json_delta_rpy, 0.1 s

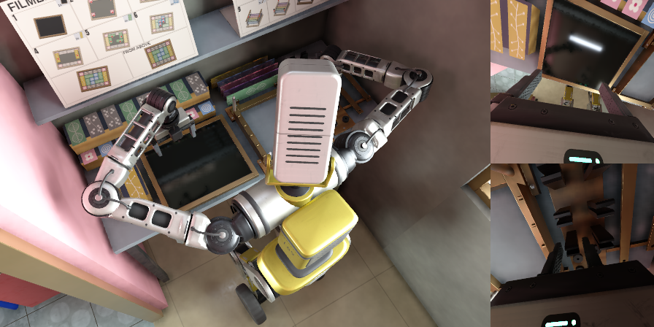R 370 -424 889, -1 0 -100, -11 -99 0, 38. L 403 167 1053, 0 0 -100, 0 -100 0, 110. Base. Camera -214 311 2049, 39 -25 -89, -56 -83 -1

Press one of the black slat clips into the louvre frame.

{"right": {"position": {"x": -0.1, "y": -0.2, "z": -1.6}}}
